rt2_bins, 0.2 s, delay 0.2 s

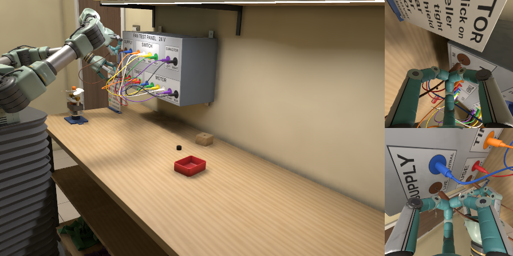R 703 6 361, 76 10 -64, -61 46 -65, 1, tips 0 -6 131, 9 4 134, -8 4 134. L 704 22 220, 54 -60 -59, 81 19 55, 1, tips 0 7 130, 8 -3 133, -9 -4 133. Base. Camera -469 -1348 533, 77 56 -31, 60 -80 5

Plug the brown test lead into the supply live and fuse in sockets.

0 129 127 128 128 128 128 255 128 128 128 128 128 128 128 128 128 130 127 127 128 128 128 255 128 128 128 128 128 128 128 128 128 128 128 128
